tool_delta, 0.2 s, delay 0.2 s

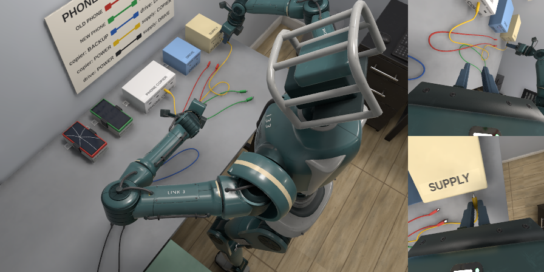R 157 1067 1155, -17 98 12, 61 1 79, 10. L 24 962 682, 14 67 73, 41 -71 57, 28. Base. Camera 1122, 5 85 52, 100 -5 0

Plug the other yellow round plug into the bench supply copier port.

R509499502500500500490 L500500500
